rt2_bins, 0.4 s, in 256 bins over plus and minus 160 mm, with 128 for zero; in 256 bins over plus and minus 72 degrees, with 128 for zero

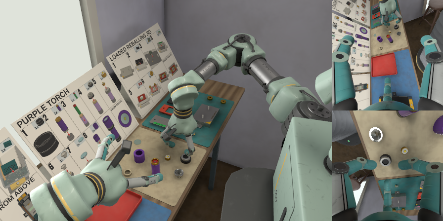R 382 -297 76, -1 -2 -100, 64 -77 1, 50, tips 0 -33 134, 28 16 134, -28 16 134. L 450 22 282, -3 -80 -60, -100 0 5, 142, tips 0 82 147, 71 -41 147, -71 -41 147. Camera 233 420 794, 22 -76 -61, -96 -27 -1

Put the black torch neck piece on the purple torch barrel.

0 124 124 110 130 127 159 165 128 128 128 128 128 128 128 128 128 128 128 128 128 128 128 0 128 128 128 128 128 128 128 128 128
